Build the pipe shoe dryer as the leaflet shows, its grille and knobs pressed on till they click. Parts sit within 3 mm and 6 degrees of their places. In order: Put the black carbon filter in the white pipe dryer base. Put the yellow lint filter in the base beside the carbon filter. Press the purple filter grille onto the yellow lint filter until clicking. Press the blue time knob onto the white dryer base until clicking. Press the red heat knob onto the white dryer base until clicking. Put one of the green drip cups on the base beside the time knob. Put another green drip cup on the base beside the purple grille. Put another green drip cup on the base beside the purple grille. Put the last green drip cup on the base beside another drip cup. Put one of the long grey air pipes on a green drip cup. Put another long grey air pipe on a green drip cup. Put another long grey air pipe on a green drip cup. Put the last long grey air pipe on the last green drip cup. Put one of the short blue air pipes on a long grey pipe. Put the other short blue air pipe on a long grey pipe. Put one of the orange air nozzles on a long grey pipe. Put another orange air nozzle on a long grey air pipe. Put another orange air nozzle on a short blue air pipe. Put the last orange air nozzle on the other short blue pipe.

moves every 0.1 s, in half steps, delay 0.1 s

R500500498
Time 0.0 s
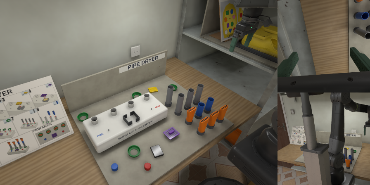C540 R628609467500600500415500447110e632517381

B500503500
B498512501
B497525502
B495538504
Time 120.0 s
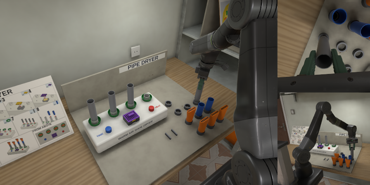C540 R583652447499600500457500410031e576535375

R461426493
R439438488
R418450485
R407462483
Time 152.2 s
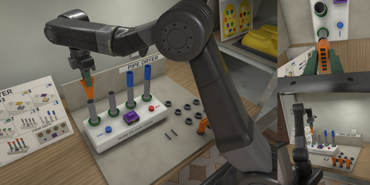C540 R449614394500600500557500418022e523538341

R502504500
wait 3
R504498499
R506498501
hold
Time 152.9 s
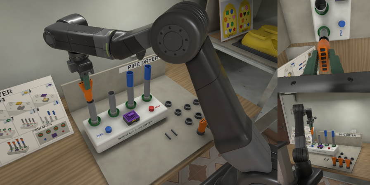C540 R449615394500600500557500418022e522538341

hold
R504498499
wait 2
R504502499
R504508499
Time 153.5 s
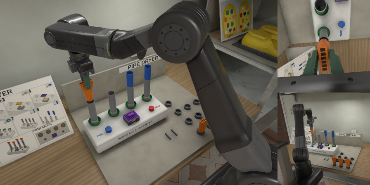C540 R449615394500600500557500418022e523538341

R504510499
R504510499
R504508499
R504508499
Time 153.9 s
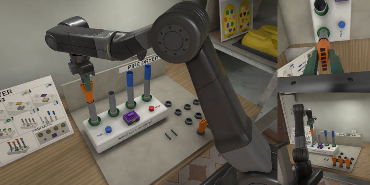C540 R449618394500600500557500418022e522539341

R504510499
R502510500
R502508500
R504508499
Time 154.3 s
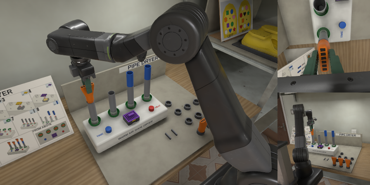C540 R449620394500600500557500418022e522539341

R504508499500500500514
hold
R502500501
hold
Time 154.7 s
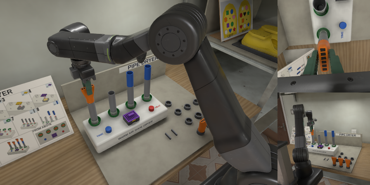C540 R449622394500600500557500418023e521539341

hold
hold
hold
hold
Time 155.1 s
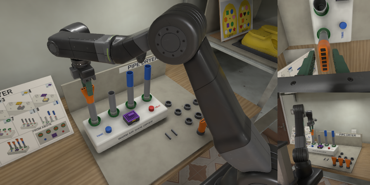C540 R449622394500600500557500418036e521539341

hold
R504476499
R504454499500500500508
R512444499
R524450498
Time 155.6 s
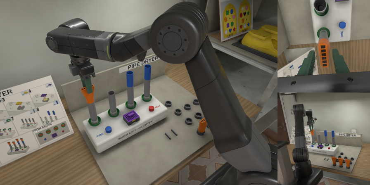C540 R449616394500600500557500418036e523538341

R551468500
R578488500
R597506499
R600520498
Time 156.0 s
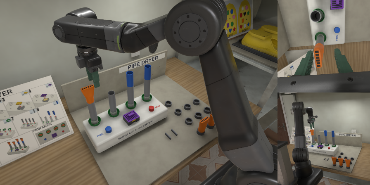C540 R462611394500600500557500418044e535530338

R602528498
R600530498500500500500
R601530500
R603532500
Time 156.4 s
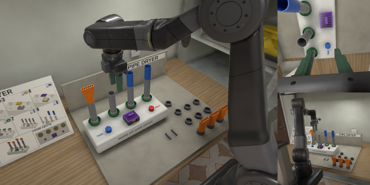C540 R484617394500600500557500418044e548523335

R602532498
R600530498
R600530498
R600530498
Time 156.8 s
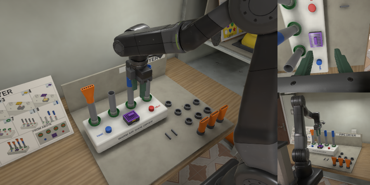C540 R506624394500600500557500418044e558519332

R600530498
R598532499
R599532501
R601532500
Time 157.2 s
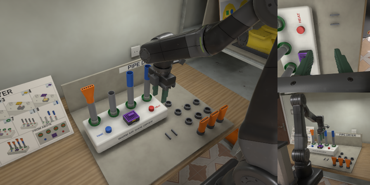C540 R527632394500600500557500418044e566517331

R600530498
R598532499
R598532499
R598532499
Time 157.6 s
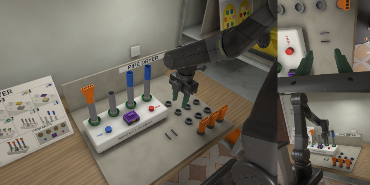C540 R546638394500600500557500418044e571516331

R597536499
R593542500
R580548499
R564550499
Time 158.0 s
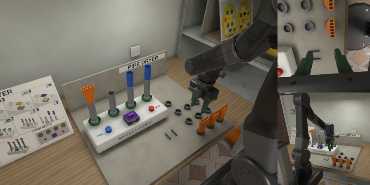C540 R567646394499600500557500418044e575517335

R539546501
R518536500
R506520499
hold
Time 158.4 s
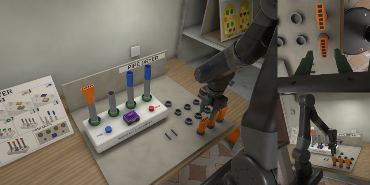C540 R577657394500600500557500418044e575520345

hold
hold
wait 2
R496500499
hold
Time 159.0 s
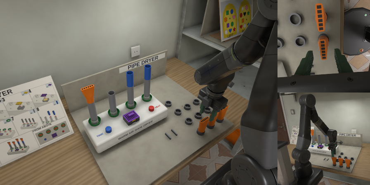C540 R577657394500600500557500418044e574520345

hold
hold
R500516498
R500532498
